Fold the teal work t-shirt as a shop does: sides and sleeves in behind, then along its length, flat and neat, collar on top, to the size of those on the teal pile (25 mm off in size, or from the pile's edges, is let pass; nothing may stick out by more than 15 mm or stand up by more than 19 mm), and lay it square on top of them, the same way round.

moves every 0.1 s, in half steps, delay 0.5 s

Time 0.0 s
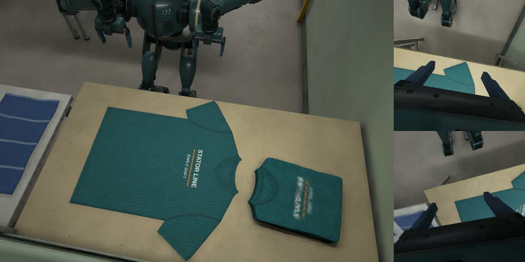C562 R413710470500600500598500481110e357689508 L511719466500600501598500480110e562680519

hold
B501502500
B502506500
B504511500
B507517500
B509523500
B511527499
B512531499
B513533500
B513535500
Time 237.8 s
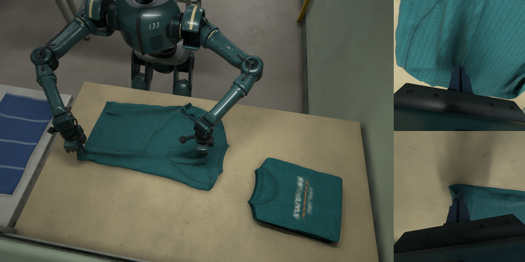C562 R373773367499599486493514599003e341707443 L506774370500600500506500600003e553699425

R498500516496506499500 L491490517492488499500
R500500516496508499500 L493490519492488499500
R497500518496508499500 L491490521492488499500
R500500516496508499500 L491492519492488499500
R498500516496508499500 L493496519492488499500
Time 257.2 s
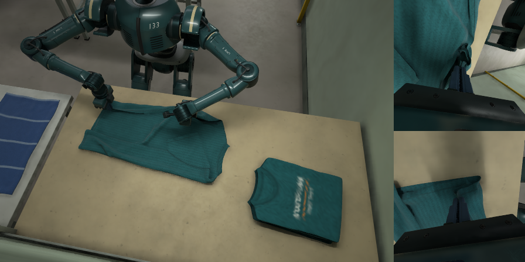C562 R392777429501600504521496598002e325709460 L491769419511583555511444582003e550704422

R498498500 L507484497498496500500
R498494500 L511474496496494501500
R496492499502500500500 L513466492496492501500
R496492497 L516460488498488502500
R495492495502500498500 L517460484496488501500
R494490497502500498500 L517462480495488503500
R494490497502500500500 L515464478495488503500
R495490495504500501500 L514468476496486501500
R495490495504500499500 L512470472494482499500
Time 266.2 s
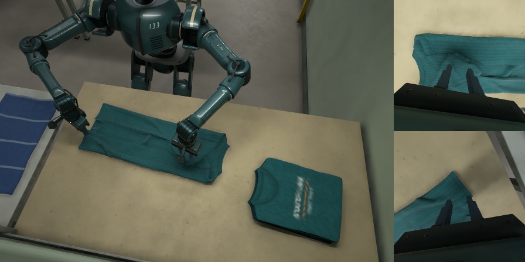C562 R372764388495600497416498555034e331701451 L488757360495600503409494542035e539692415

R500500498498488500500 L487500516500496500500
R500500500500494500500 L495500507500498500500
R500500500
L500500500
hold
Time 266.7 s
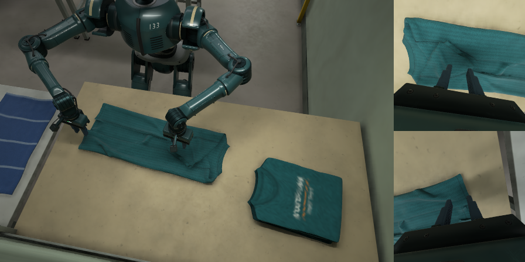C562 R371763387497600491405500531034e330701453 L481756370500600500406500534035e540690415

R502500500
R506500499 B500498500
R510500498 B500495500
R515500496 B500492501
R519500497 B500489501
R523500495 B500487501
R523500495 B500486501
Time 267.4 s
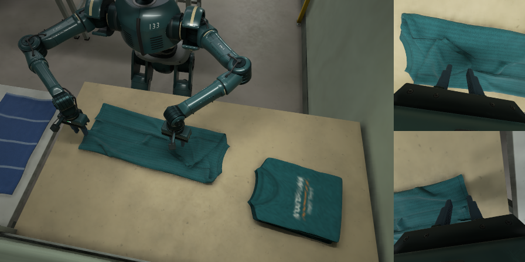C562 R371763387497599490404500527034e329701453 L480756372500600500406500533035e540690415

R525500496 B500486501
R525500496 B500487501
R521500495 B500488501
R519500497 B500490500
R514500498 B500493500
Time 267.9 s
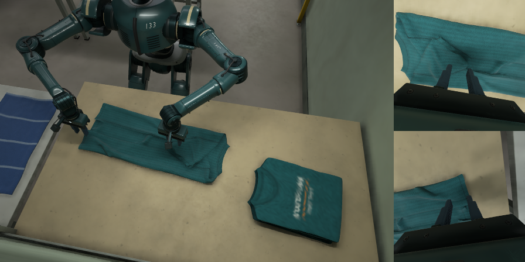C562 R372763386497599490404500527034e327701451 L475756373500600500406500533035e535690417

hold
hold
hold
hold
hold
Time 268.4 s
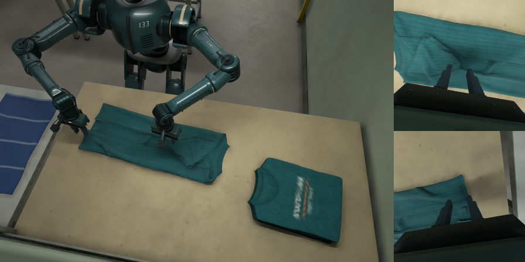C562 R371763387497599490404500526034e324701449 L469756374500600500405500532035e529690418

R498502500 L489500506
R498504500500500498500 L475500516
R496506501 L458500526
R494508501503500496500 L444502534500498498500
R494510501503500496500 L433502540
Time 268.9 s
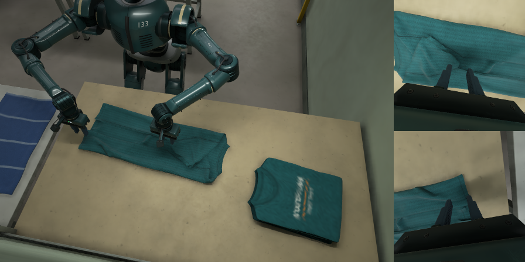C562 R372763387497599490404500526034e324701449 L468756374500600500405500532035e528690418

R492512499503500494500 L424504545498498498500
R492512499503500494500 L422504547
R494512501503500494500 L422506547500498500500
R496510501 L424506545500496500500e440492481
R496510499501500496500 L426508545
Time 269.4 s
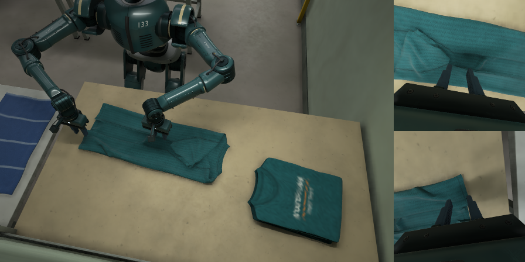C562 R371765387499600491404502526034e323702450 L458756381501600500405501532035e524690416

R496512499503500494500 L427508543500498498500
R496512501503500494500 L425508543500498498500
R496512501503500496500 L427510543
R496512501503500496500 L429512544498498500500
R498512500501500494500 L429512542498498498500
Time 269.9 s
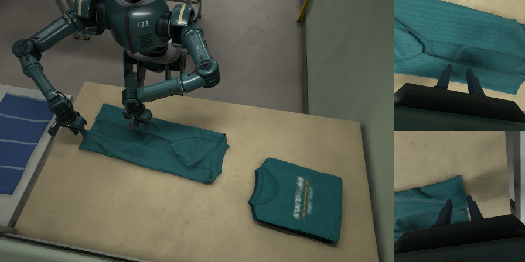C562 R369768387504600493404505526034e322704451 L437758393502600499404502529035e509689410

R500512500501500494500 L427512541500498498500
R500510502503500496500 L427514541500498498500
R500510500 L429516540
R500512500500500498500 L431522540498498498500
R500512500 L431530538498498498500
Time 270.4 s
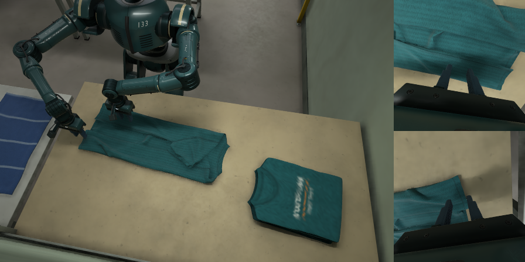C562 R368771387508600496404509527034e322706451 L417761405504600499404504528035e490689407

R500512500 L433538538499500496500
R500512500 L436542537497500495500
R500510500 L440542533
R500508500 L449538527498498498500
R500506500 L462528521
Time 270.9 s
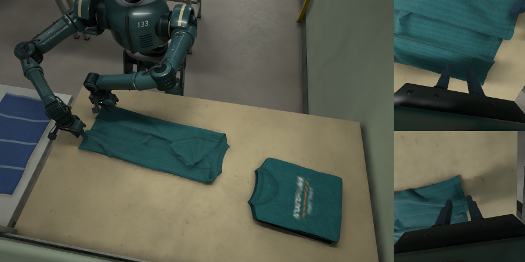C562 R368774387512599497404512527034e321708452 L398765416507600499404507526035e469693409

R500504500 L474520514
L487510506
hold
hold
R500504500 L500502500
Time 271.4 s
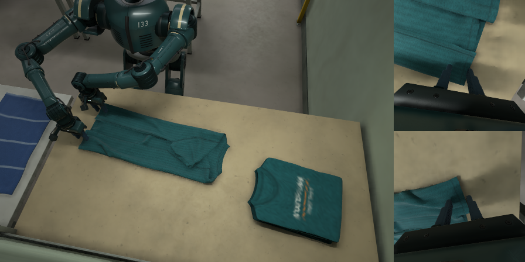C562 R368777387512599497404512527034e322709452 L382776425511599498404512525035e449700417

R500506500 L498504500
R500508500 L498508500
R500510500 L498512502
R500514500 L498514502
R500514500 L496514499
R500514500 L498514500
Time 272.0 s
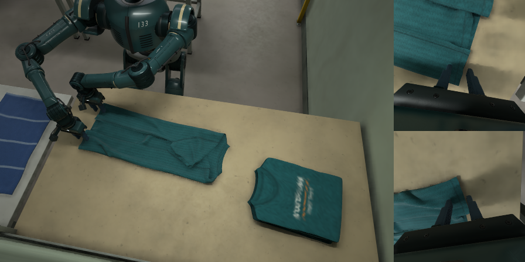C562 R368777387512599497404512527034e322710452 L380778427511599497404511525035e445703419

R500512500 L500512500
R500510500 L500508500
R500506500 L500506500
R500504500
hold
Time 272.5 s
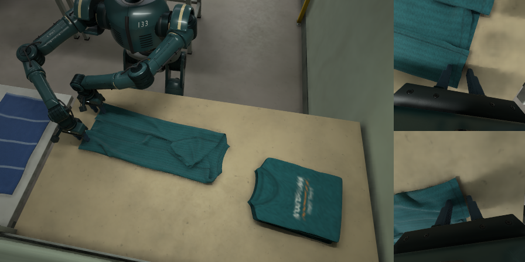C562 R368780387512599497404512527034e322711452 L379781427511599497404511525035e444704420

hold
R504504501500500498484 L504504501499500496484
R506504499499500494500 L508504499497500491500
R510502498497498491500 L510504498498500490500
R509502497499500494500 L513502496499500492500
R504502499499500496500 L509502497499500494500
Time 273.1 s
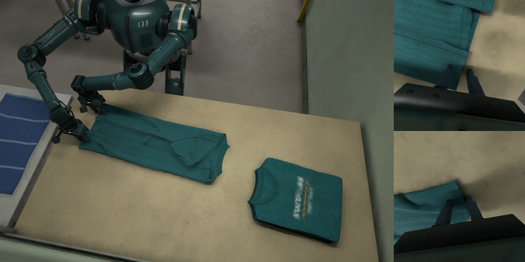C562 R368782387512599497404512527034e322712451 L379783427511599497404511525035e444705420

hold
hold
R504502499500500500491 L507502497500500500490
R508502499502500500491 L509502495500500500490
R510502498502500500493 L511502496500500500491
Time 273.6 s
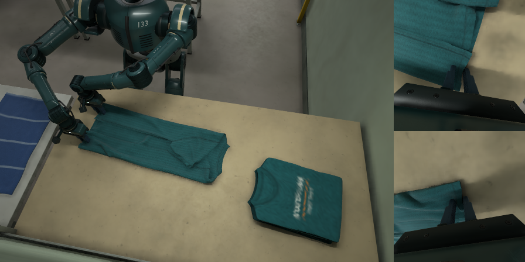C562 R370782386516599495405517526019e322713452 L380783427516599496404517524020e442705422

R509502497500500500494 L509502497500500500495
L506502499500500500495
L502502498500500498495
hold
L500502500500500500500
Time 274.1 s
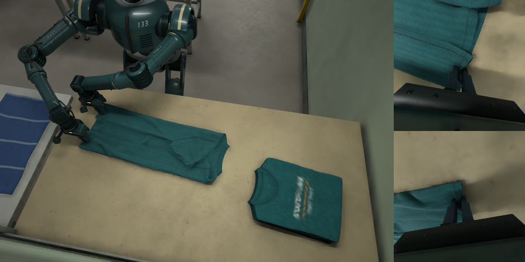C562 R371782386517598495405517526010e322713452 L382783426517598496405517524011e443705421

hold
hold
R504498499 L502500500
R507492497 L506496499500500502490
R513484496498500500500 L513490496
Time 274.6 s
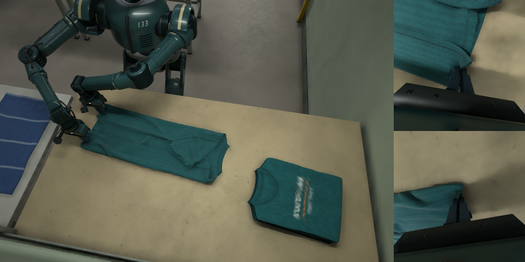C562 R371782386517598495405517526003e323713451 L383782426518598496405518524006e444705421

R515478494 L517482495500502502500
R519476493498500502500 L519476495
R521474493 L519474495500502502500e518474487
R519474495498502500500 L519474495
R517476495 L519478497
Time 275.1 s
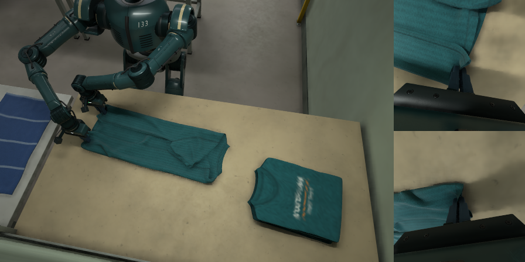C562 R372781386517598495405518526003e323713451 L384782426517598496405517524004e445704420

R513484496498500502500 L512484498498500500500
R509490497 L509490497
L504494499500502500500
hold
R500500500 L500500500
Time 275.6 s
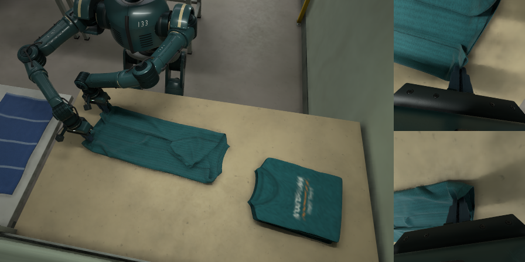C562 R378774384516598493405518526003e325710449 L389775424515599495405516526004e450698416

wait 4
R496504499 L498502500
R492508501500500498500 L496506501
R488512502 L491510503
R485514504502500498500 L487514504
R481518503 L485516504
